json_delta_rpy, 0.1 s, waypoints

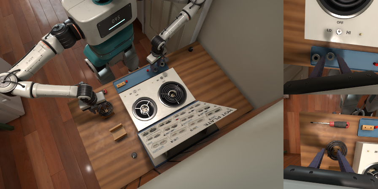R 324 -330 871, 0 0 -100, 31 95 0, 53. L 318 133 818, 0 0 -100, 3 -100 0, 48. Base. Camera 713 -324 1809, -29 24 -93, 67 75 -1

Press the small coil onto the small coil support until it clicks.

{"right": {"position": {"x": -0.8, "y": -1.3, "z": -0.4}, "rotation": {"roll": -0.2, "pitch": 0.1, "yaw": 0.1}, "grip": 0.42}, "left": {"position": {"x": 0.2, "y": 0.9, "z": -0.3}, "rotation": {"roll": -0.4, "pitch": 0.0, "yaw": -0.1}}}
